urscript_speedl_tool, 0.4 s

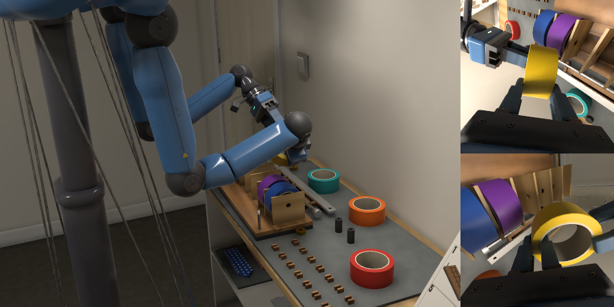R 136 623 1508, -3 69 72, -21 -71 67, 18. L 114 566 1579, 49 68 -55, -22 71 67, 48. Base. Camera 814, -2 37 93, 100 7 0

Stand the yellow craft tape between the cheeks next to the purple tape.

speedl(in_tool([-0.001, -0.001, 0.002, 0.01, 0.00, 0.00]), a=5) # right
rq_move(169) # right
speedl(in_tool([0.001, 0.000, 0.002, 0.00, 0.01, 0.01]), a=5) # left
rq_move(153) # left
set_base([0.000, 0.000, 0.000])
